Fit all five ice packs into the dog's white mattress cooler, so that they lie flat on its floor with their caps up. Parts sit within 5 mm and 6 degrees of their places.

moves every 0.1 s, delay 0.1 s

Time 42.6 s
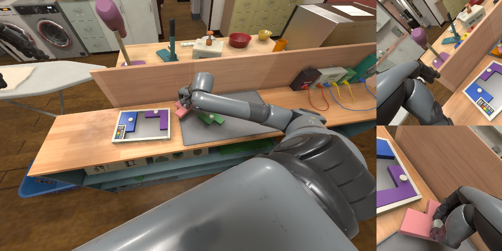C556 R493623365501600500447500585015t517529623i525560624m506561624r486543556e592584309 L397544321500600500492500400096t517513622i529394623m506393625r482393621e377555231

R450499483501514500500
R450499481500515500500
R451499479500516500500
R453499477501517500500e443510506
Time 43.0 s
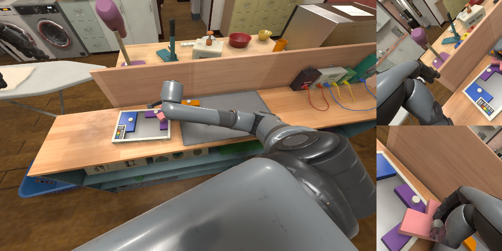C556 R470622357501600501468500595015t517529623i525560624m506561624r486543556e569595315 L397544321500600500492500400096t517513622i529394623m506393625r482393621e377555231

R454500474501517500500e443507502
R455500473500517500500e441506496
R456500471500518500500e441504491
R458502470501518501500e443500486
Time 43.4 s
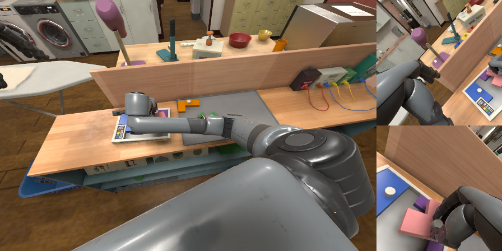C556 R450623345502600501494499600015t517529623i525560624m506561624r486543556e542599316 L397544321500600500492500400096t517513622i529394623m506393625r482393621e377555231

R461509470501516501500e449500481
R466515473500514500500e457500479
R479519482500509500500e473501484
R491518492500504500500e490502491
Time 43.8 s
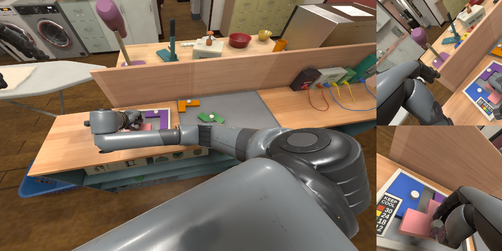C556 R435627333502600502517498598015t517529623i525560624m506561624r486543556e520599308 L397544321500600500492500400096t517513622i529394623m506393625r482393621e377555232

R498512497e498502496
R500503500500500501500
hold
hold
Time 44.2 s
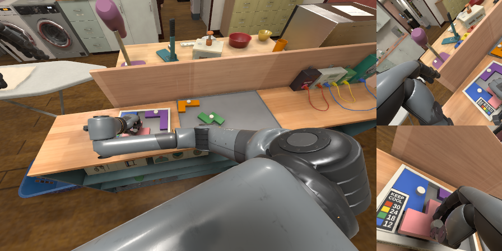C556 R433632331502600502520498598015t517529623i525560624m506561624r486543556e517600305 L397544321500600500492500400096t517513622i529394623m506393625r482393621e377555231

R500500500
R500501500501501500500
R501503501
R501504501
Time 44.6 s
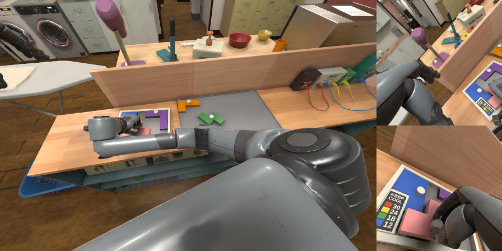C556 R433632331502600503520497598015t517529623i525560624m506561624r486543556e517600305 L397544321500600500492500400096t517513622i529394623m506393625r482393621e377555231

R500504500
R500505500
R500505499
R500505499
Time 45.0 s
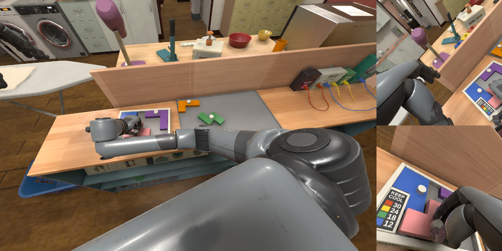C556 R433635332502600503520497598015t517529623i525560624m506561624r486543556e517600304 L397544321500600500492500400096t517513622i529394623m506393625r482393621e377555231

R499504499
R499504499
R499504498
R499505499
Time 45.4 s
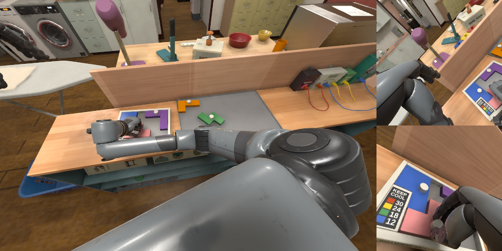C556 R433637331502600503520497598015t517529623i525560624m506561624r486543556e517601304 L397544321500600500492500400096t517513622i529394623m506393625r482393621e377555231

R499504499
R500502499
hold
hold
Rt503525491i499487495m500487494
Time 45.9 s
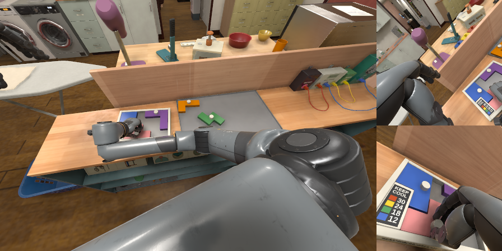C556 R432638331502600503520497598015t517529623i525560624m506561624r486543556e517601303 L397544321500600500492500400096t517513622i529394623m506393625r482393621e377555231

Rt501509498i500495498m500495498
R500499500t500499500i500501500m500501500
Rt500499500i500501500m500501500
Rt500499500i500501500m500502500
R500498500t500499500i500502500m500502500
R500489500t500495500i501507500m500506500r500499502
